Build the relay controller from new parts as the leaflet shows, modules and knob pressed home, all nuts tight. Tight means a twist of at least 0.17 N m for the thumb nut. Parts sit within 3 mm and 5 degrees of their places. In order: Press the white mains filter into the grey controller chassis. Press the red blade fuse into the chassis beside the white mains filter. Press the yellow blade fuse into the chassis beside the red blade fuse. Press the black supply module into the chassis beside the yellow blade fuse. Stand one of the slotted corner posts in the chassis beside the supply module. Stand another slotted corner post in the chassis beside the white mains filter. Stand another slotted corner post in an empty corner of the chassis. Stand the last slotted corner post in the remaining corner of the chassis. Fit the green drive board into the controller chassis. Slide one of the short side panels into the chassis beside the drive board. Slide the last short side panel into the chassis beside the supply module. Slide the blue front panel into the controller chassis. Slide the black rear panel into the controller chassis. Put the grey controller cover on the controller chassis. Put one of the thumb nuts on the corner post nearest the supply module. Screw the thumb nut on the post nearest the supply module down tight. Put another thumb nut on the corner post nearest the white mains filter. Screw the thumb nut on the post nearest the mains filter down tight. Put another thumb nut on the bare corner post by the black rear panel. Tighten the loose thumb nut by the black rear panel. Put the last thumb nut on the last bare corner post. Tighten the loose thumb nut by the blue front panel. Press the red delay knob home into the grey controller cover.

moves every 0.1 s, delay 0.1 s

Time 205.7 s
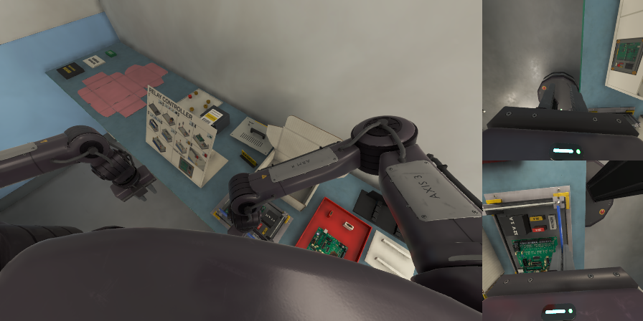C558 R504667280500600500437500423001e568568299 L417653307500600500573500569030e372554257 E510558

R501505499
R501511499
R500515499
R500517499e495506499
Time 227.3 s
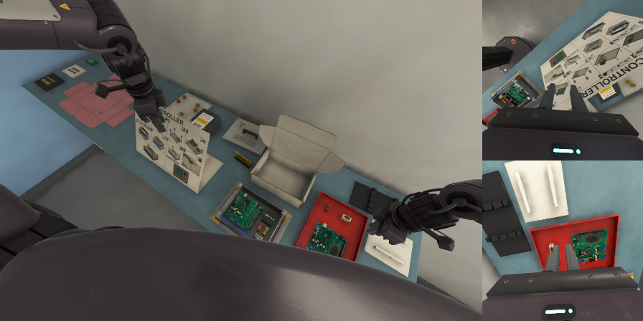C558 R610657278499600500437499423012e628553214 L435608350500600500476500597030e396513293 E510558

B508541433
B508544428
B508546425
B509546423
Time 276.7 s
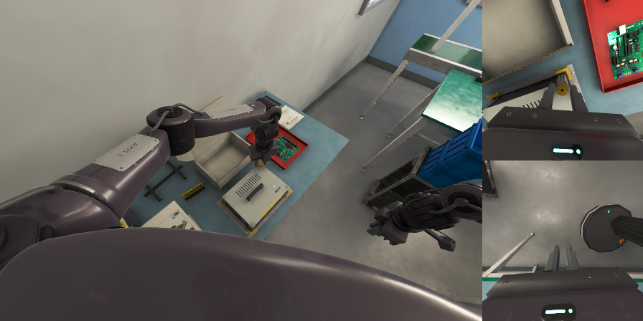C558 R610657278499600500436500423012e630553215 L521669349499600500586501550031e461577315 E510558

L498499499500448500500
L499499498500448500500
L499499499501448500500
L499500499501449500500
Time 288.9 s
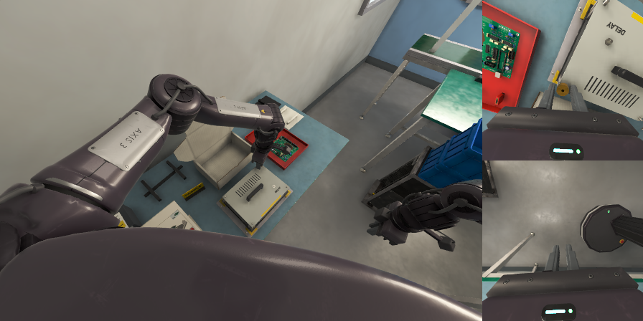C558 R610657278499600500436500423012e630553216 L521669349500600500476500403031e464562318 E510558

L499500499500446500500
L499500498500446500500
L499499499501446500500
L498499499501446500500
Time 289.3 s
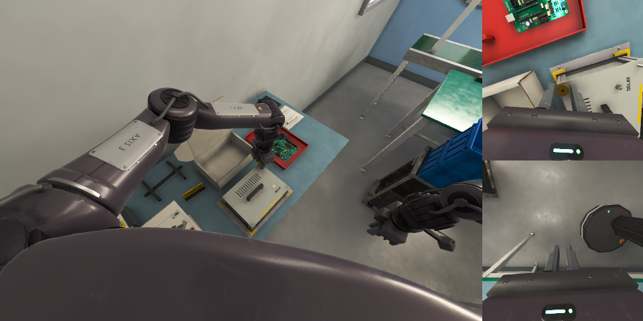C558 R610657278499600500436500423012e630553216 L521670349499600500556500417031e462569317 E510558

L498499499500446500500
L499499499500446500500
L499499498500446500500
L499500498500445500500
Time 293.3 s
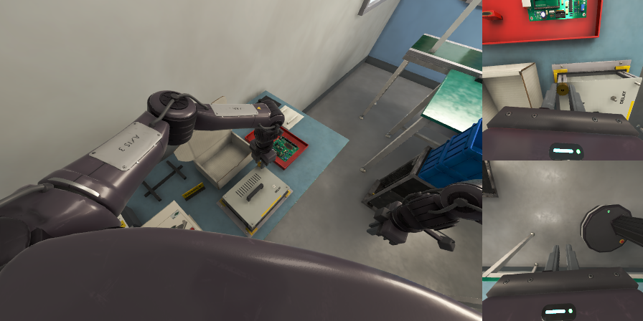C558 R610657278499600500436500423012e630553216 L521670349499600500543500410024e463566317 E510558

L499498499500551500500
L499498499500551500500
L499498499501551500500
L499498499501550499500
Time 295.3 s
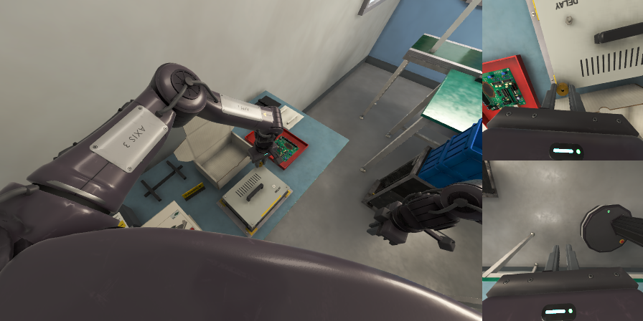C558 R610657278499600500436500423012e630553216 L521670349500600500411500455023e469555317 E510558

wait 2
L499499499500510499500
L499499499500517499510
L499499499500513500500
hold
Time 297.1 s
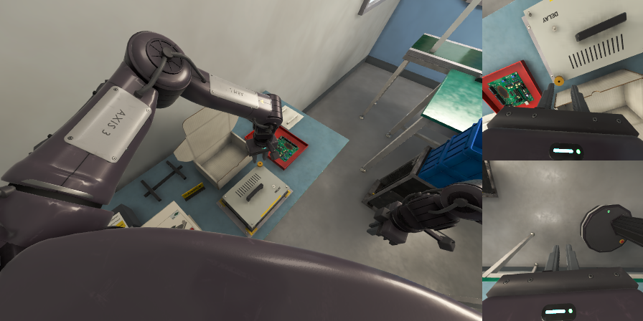C558 R609657278499600500436499423012e630553215 L515654346500600501406500467033e459540319 E510558

L451481469500481500500
L449487467500473500500
L447489466499468500500
L447490467499467500500
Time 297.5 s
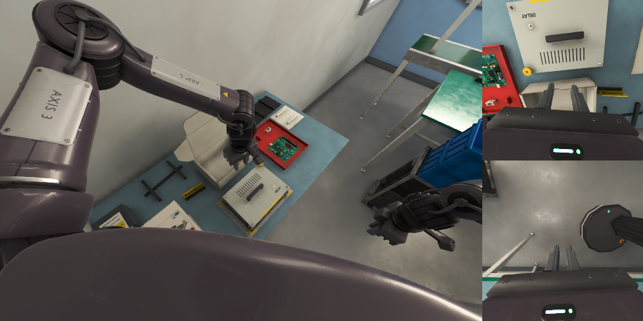C558 R610657278499600500436500423012e630553216 L494647332500600501425501434033e434534319 E510558

L445491470500466500500
L443491474500465500500e438509479
L442492480499465500500e432520471
L439493485499465500500e437520463
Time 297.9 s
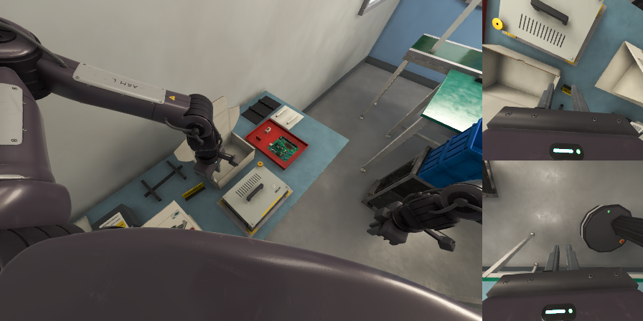C558 R610657278499600500436499423012e630553216 L470643321501600501468501405033e405538309 E510558

L437495489500464501500
L438495491500464501500
L439496489500463500500
L439498487500463500500
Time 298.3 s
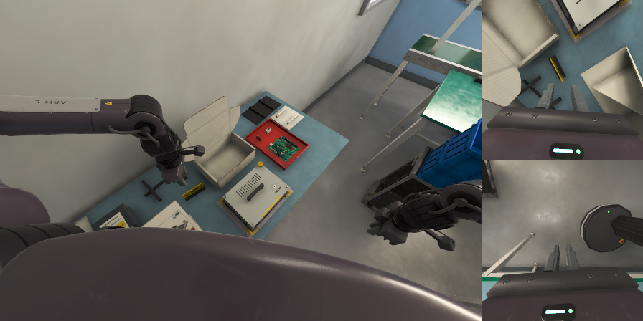C558 R610657278499600500436499423012e631553216 L443641317500600501524501403033e382544286 E510558

L440501484499463500500
L441502482499463500503
L441503479500463501500e486519435
L442505476500463501500e493506439
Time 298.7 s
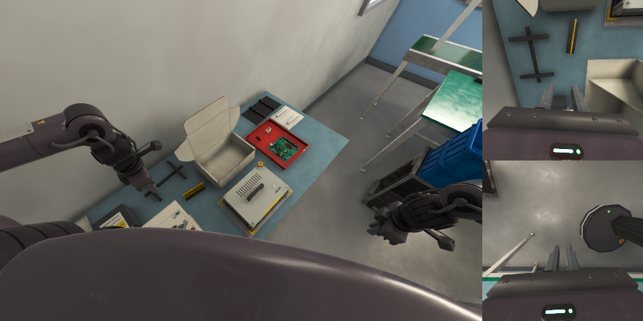C558 R610657279499600500436500423012e631553216 L417642309500600500573500431033e371555255 E510558

L444507472500463501500e498492444
Re500501502 L446507469500464501500e503483450
L449508466500464501500e507485453
L452510463500464500500
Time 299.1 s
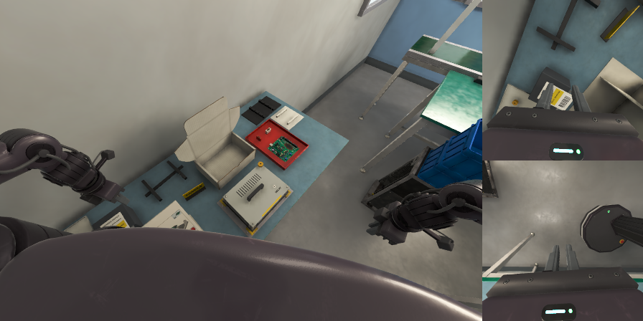C558 R610657279499600500436500423012e631553217 L393646296499600499598500481036e372549231 E510558

L455512460500465500500
L457513458500466500500e514497461
L458514456500466501500e516501463
L461515455500467501500e516501468
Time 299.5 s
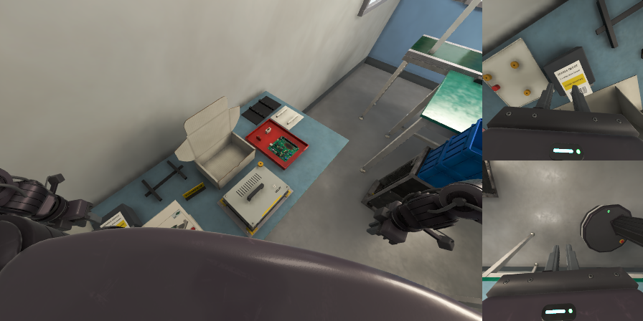C558 R610657279499600500436500423012e631553217 L373652278500600499594500535036e379548213 E510558

L462515453500468500500e516501471
L464516454500470500500
L467521456500477500500e507495490
L471525461500485500500e501492499
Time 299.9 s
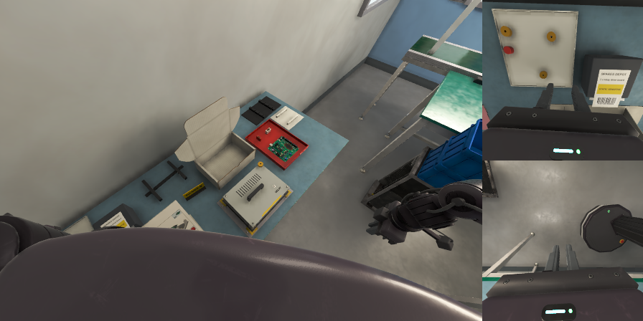C558 R610657279499600500436500423012e631553218 L357660258501600499570500571036e384547205 E510558

L479528472500493501500e495497508
L488531484e492506512
L495525494
L499515499
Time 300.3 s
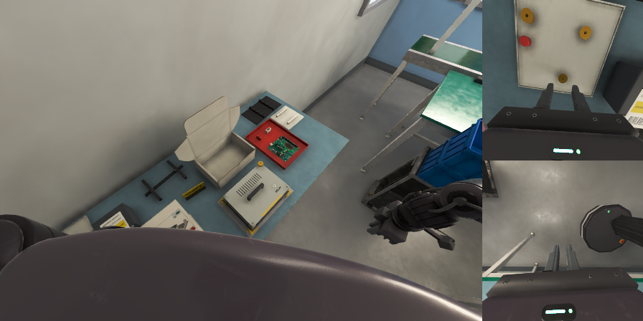C558 R610656279499600500436500423012e631553217 L351672250500600499565500576036e382548209 E510558

L500507499
hold
hold
hold
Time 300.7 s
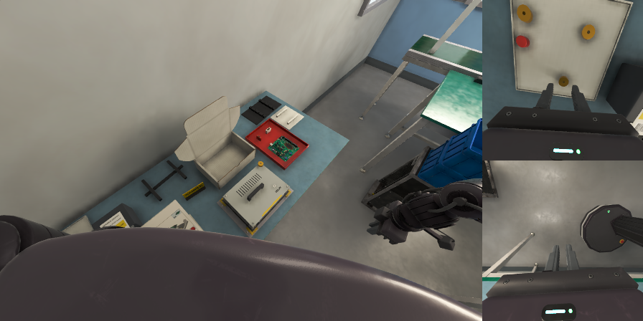C558 R610657279499600500436500423012e631553217 L351674250500600499565501576036e381549209 E510558

hold
hold
L502500500
hold
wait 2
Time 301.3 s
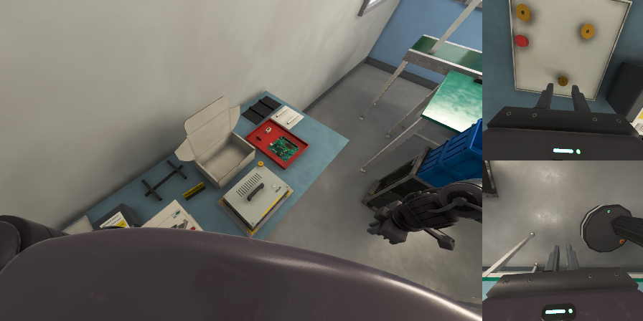C558 R610657279499600500436500423012e631553217 L351674250500600499565501576036e381549209 E510558

L501504499
L501510499
L500517500
L500522500
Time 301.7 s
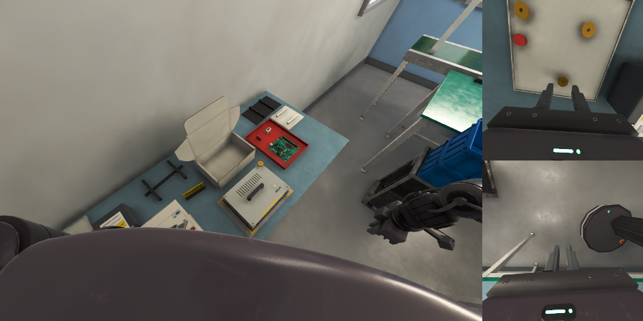C558 R610657279499600500436500423012e631553217 L351677250500600499565501576036e380552211 E510558

L500519500e498515505
L500512499e499510503
L500505499e500504501
Le501501499
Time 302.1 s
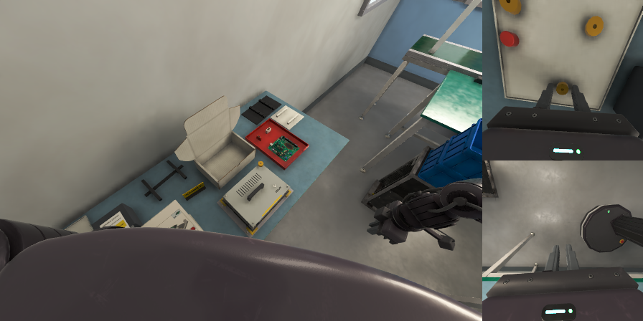C558 R610656279499600500436500423012e631553217 L351684250500600499565501576036e379556213 E510558

hold
L500499499500500500464
hold
hold
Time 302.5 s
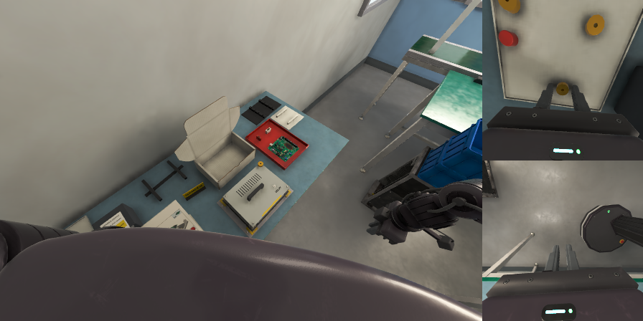C558 R610657279499600500436500423012e631553217 L351685250500600499565501576036e379557213 E510558

hold
hold
hold
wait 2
L500494500
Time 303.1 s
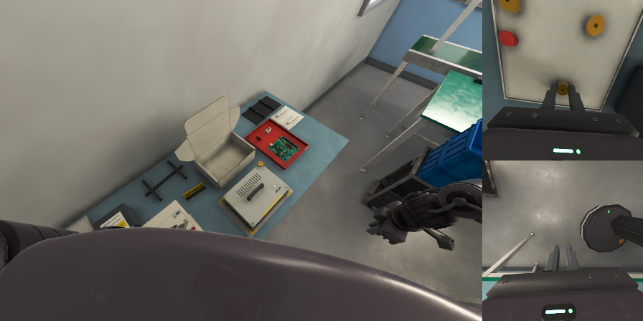C558 R610657279499600500436500423012e631553217 L351685250500600499565501576023e379557213 E510558

L501486500
L503475501
L505466505
L513461515500499500500e506480490
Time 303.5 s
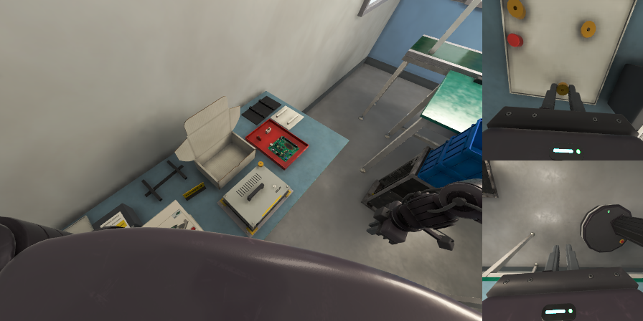C558 R610657279500600500436500423012e631553217 L352674251500600499565501576023e381550210 E510558

L522460527500498499500e505487493
L528465536500494499500
L532471541500489500500
L535475543500487500500e493504511
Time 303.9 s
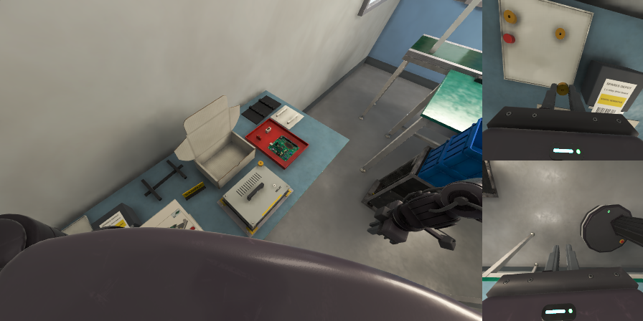C558 R610656279499600500436500423012e631553217 L364658266500600500558500582023e381545209 E510558

L537477543500486500500e491509515
Re500497502 L538479543500485500500e488510523
L540482541500484499500e486510531
Re500502499 L542484540500482499500e485502539
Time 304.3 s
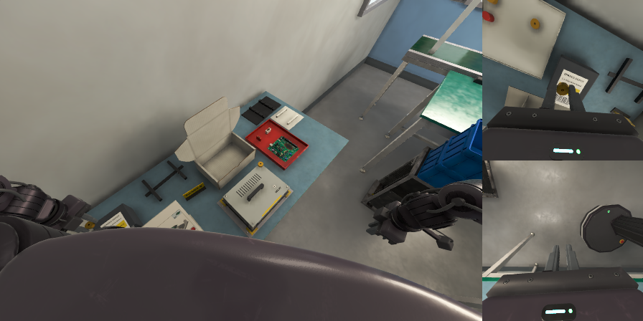C558 R610657279499600500436500423012e631553217 L381650285500600500538500592023e376550219 E510558

L544486539500482500500e487499547
Re500501500 L547488536500481500500e488498550
L549489533501480500500e493501553
L552492528500480499500
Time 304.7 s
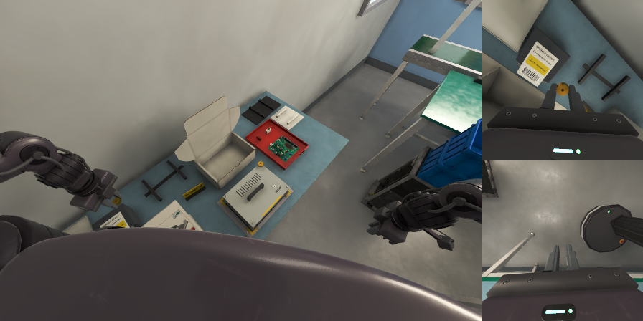C558 R610657279499600500436500423012e631553217 L401644302500600500510500599023e371549240 E510558

L554493526500479499500
L556494523500479500500
L557496520500479500500
L558498517500478500500
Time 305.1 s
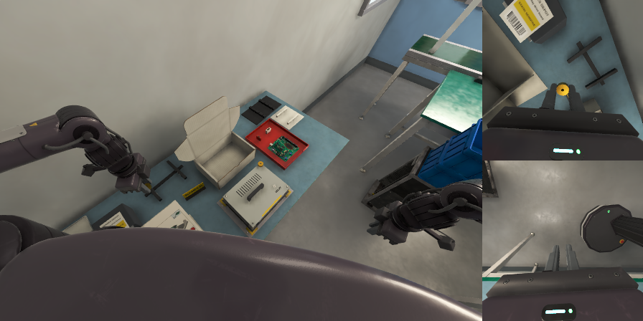C558 R610657279499600500436500423012e631553216 L426642312500600499479501598023e373552267 E510558

L558498515500478499500e525502562
L559500512500479499500e532501560
L560502510501479500500e538497559
Re500500501 L561504506500479500500e547489557
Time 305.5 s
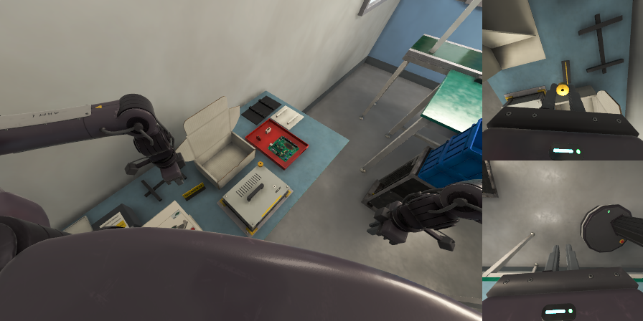C558 R610657278499600500436500423012e631553216 L452642318500600500449500586023e387553293 E510558

L560504505500479500500e552490552
Re500499503 L560505503500479499500e556491543
L560505502501480499500e557495536
L559505503501481500500e558503530
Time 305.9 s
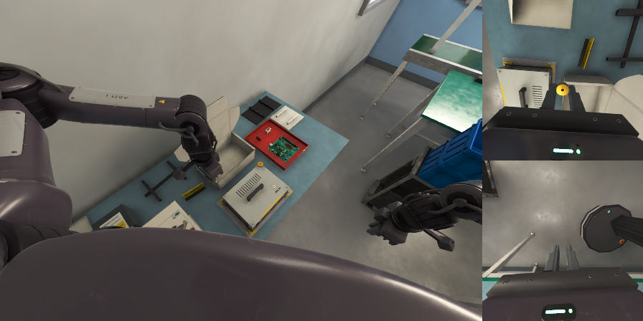C558 R610657278499600500436500423012e630553216 L479645320500600500425500566023e411548313 E510558

L560505502500481499500e559510524
L560506501500482499500e557511516
L559506501500484499500
L559505501500485499500
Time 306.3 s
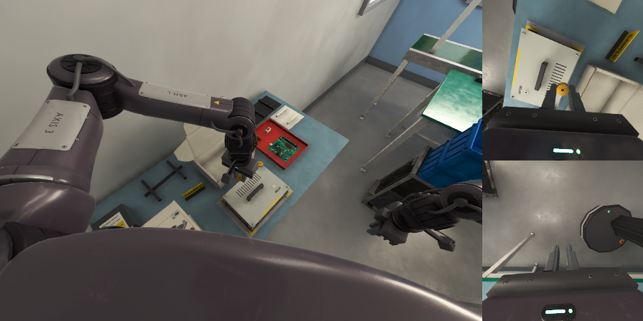C558 R610657278499600500436500423012e630553216 L506648322500600500410500543023e437553321 E510558

L560505501501485500500
L560506501501486500500e561510494
L558507501500488499500e559509489
L553511501500492499500e557509485
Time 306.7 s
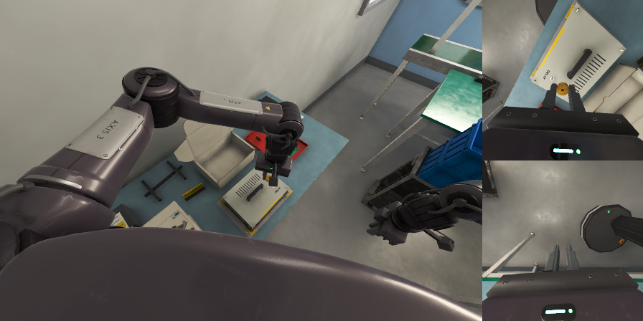C558 R610658278499600500436500423012e630553216 L533651323500600499403500523023e463559319 E510558

L545518501e551515481
L530524501501499499500e537519482
L516528500501500499500e524519484
L505523501
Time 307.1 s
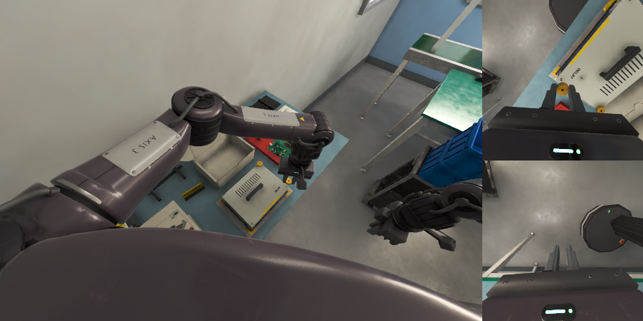C558 R609657278499600500436500423012e629553216 L547661323500600500402500520023e479565311 E510558

L500515500
L498507500
hold
hold
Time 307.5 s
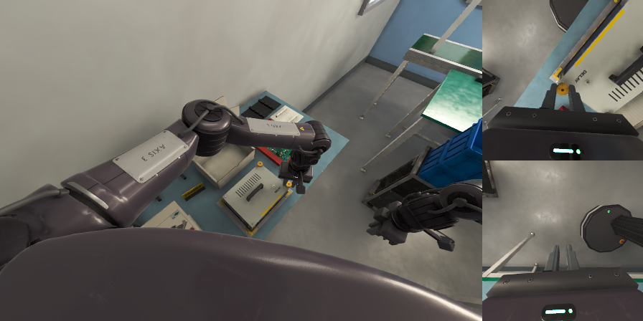C558 R609657278499600500436500423012e630553216 L548666323500600500402500520023e481568310 E510558

hold
hold
L497498499
L496498499
hold
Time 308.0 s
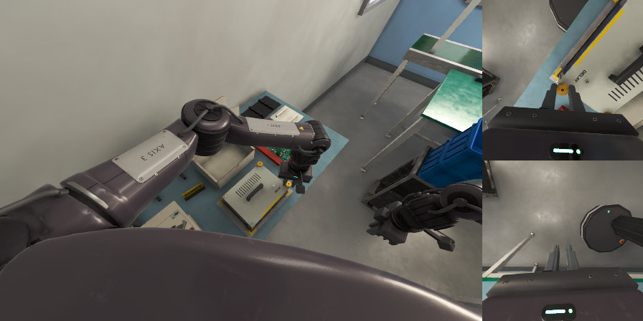C558 R609657278499600500436500423012e630553216 L548665323500600500402500520023e480567310 E510558

hold
hold
L499502498
L498505498
L498505499
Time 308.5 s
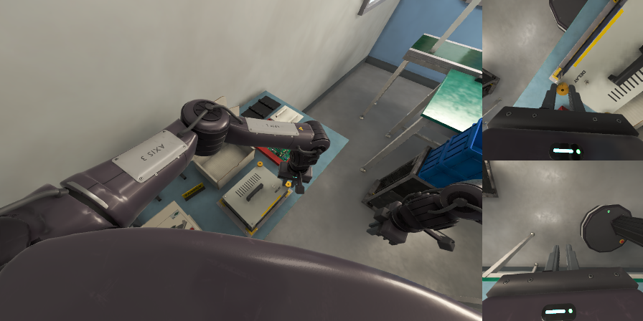C558 R609657278499600500436500423012e630553216 L548667323500600500402500520023e480568310 E510558

L498505499
L499505499e504508496
L499504499e504511495
Le504506496
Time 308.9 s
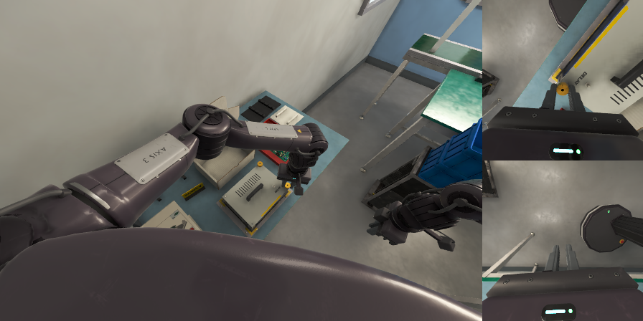C558 R609657278499600500436500423012e630553216 L547669323500600500402500520023e480571309 E510558

L499500499
hold
hold
L499500499500504500506
L499500499500511500500
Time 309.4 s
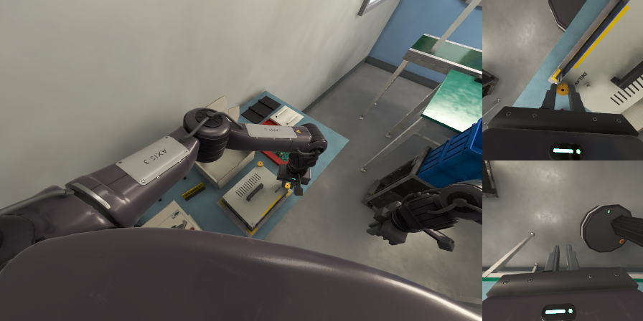C558 R609657278499600500436500423012e630553216 L548669323500600500402500521023e481572309 E510558

L499500499500528500500
L499500499500545500500
L499500499500553500500e508485499
L499500499500554500500
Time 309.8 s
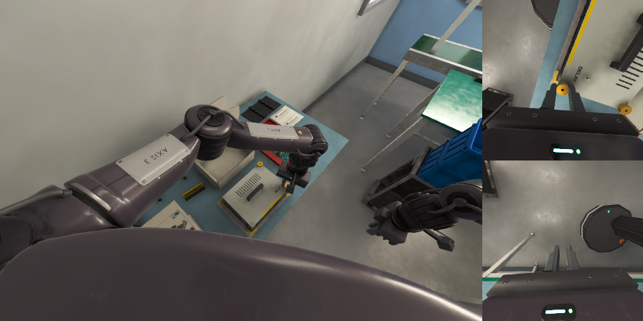C558 R609657278499600500436500423012e630553216 L548669323500600500425500566024e483567309 E510558

L498500499501554500500
L498500499501555500500e505495499
L498500500500555500500e503499498
L498500500500554500500e503500498
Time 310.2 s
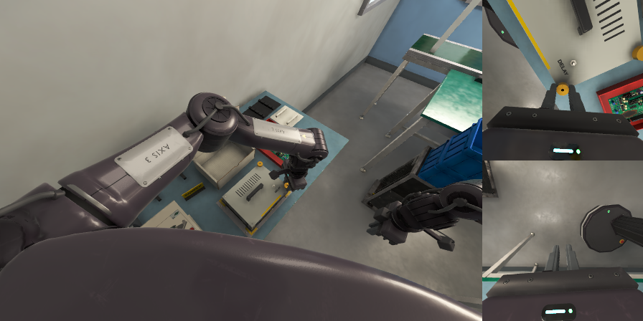C558 R609657278499600500436500423012e630553216 L548669323500600500498500600024e484563310 E510558

L498500500500554500500e502501497
L498499500500554500500e502502498
L498499500500554500500e502502498
L498499501500554500500e503501498
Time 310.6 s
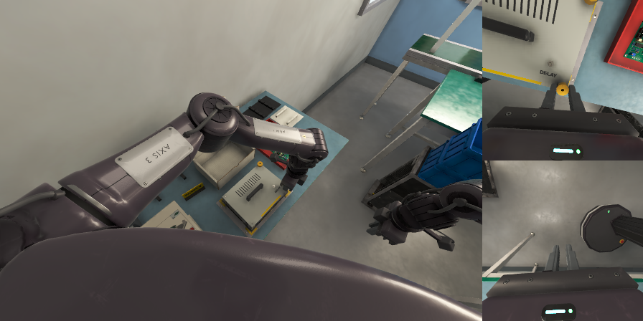C558 R609657278499600500436500423012e630553216 L548669323500600499573500569024e484563309 E510558

L499499501500554499500e503502499
L499499501501554499500e503500499
L499499501501554499500e503501499
L499499501501554500500e503503498
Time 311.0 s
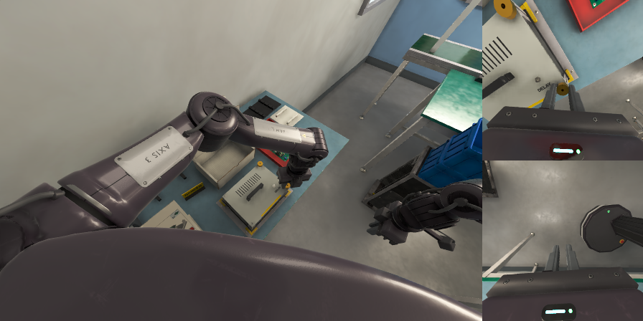C558 R609657279499600500436500423012e630553216 L547669323500600499600500493024e484563310 E510558

L499499501501555499500e503500499
L499499501500555499500e502501499
L500499501500554499500e503500498
L500499501500554499500e503500498
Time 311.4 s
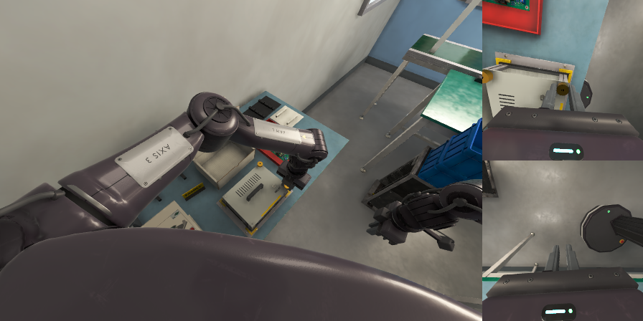C558 R609657278499600500436500423012e630553216 L547669323499600499561500421024e484563309 E510558

L500499500501554499500e503500499
L500499500501554499500e501503500
L500499500500554499500e501502499
L500499500500555500510e503500497
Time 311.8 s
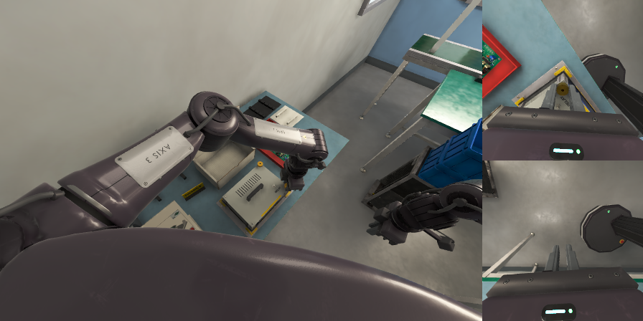C558 R610657278499600500436500423012e630553216 L547669323499600500483500401024e484563309 E510558

L500499500500555500507e503501497
L500499500500550499500
L500499499500531499500
L499499499500511500500
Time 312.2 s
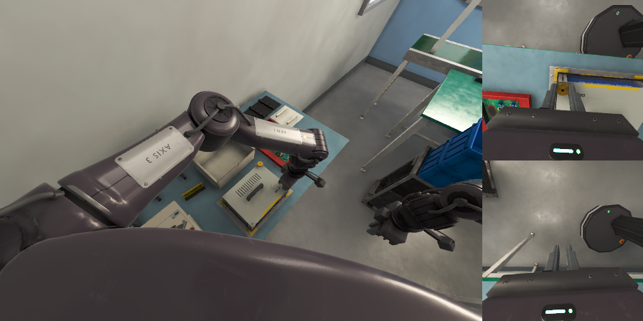C558 R609657278499600500436500423012e630553216 L548669323500600500420500440031e485561309 E510558

hold
hold
hold
hold
L498499499500492500500
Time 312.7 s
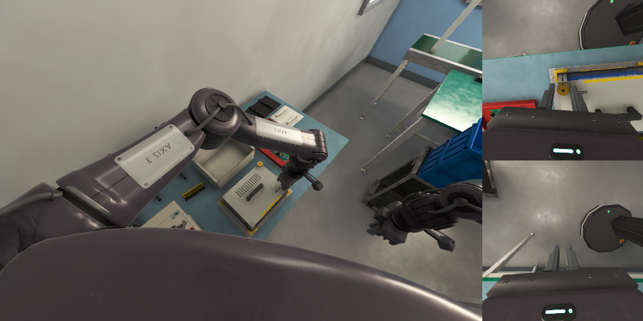C558 R609657278499600500436500423012e630553216 L548669323500600500418500443031e485561309 E510558

L498498498500482499500
L498498499500467499500
L499499499500454500500
L499500499500448500500
